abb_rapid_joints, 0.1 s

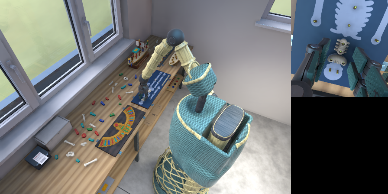R joints 143 -1 11 121 -16 -23 101, 618 -129 39, 1 0 -100, -98 -22 -1, 43. Torso joints 523. Base. Camera -178 785 1348, 44 -52 -73, -76 -65 1
MoveAbsJ [143.4,-0.6,11.0,121.5,-15.7,-22.6,101.0], vmax, fine, tool0;
g_MoveTo 42.7;
Set_torso [522.5];
Set_base [0.0,0.0,0.0];

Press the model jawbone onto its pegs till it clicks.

MoveAbsJ [144.4,-1.5,13.1,121.5,-15.9,-23.7,103.4], vmax, fine, tool0;
Set_base [0.1,0.0,0.0];
